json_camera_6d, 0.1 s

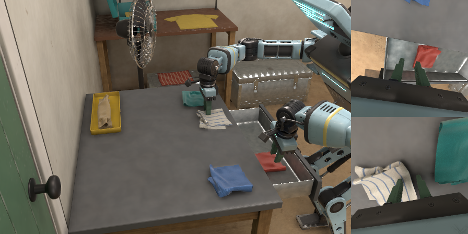R 142 -32 1512, 3 86 50, -16 -49 86, 34. L 354 135 1191, -2 70 71, -17 -70 69, 27. Base. Camera 1554, -2 -85 -53
{"right": {"position": [0.142, -0.032, 1.512], "rotation": [-0.986, 0.111, -0.123, -0.162, -0.491, 0.856], "gripper": 0.034}, "left": {"position": [0.354, 0.135, 1.191], "rotation": [-0.986, 0.102, -0.135, -0.167, -0.704, 0.691], "gripper": 0.027}, "base": [0.000, 0.000, 0.000]}

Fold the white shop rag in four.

{"right": {"position": [0.142, -0.032, 1.512], "rotation": [-0.986, 0.111, -0.123, -0.162, -0.491, 0.856], "gripper": 0.034}, "left": {"position": [0.338, 0.137, 1.162], "rotation": [-0.985, 0.110, -0.131, -0.171, -0.670, 0.723], "gripper": 0.030}, "base": [0.000, 0.000, 0.000]}
